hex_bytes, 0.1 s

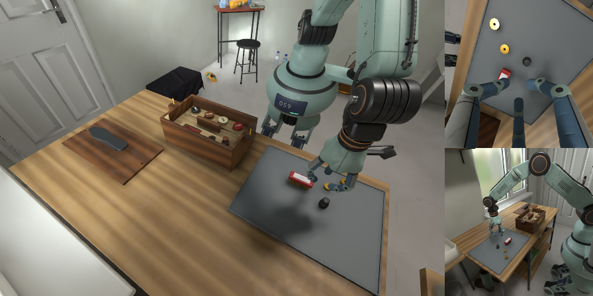R 276 433 304, 5 100 8, -55 9 -83, 35, tips 0 -27 147, 20 11 146, -23 13 147. Base. Camera 561, 1 72 69, 100 -1 0

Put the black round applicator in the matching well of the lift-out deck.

8858138A880C7F97F4C1C800800800800800800800800800800800800
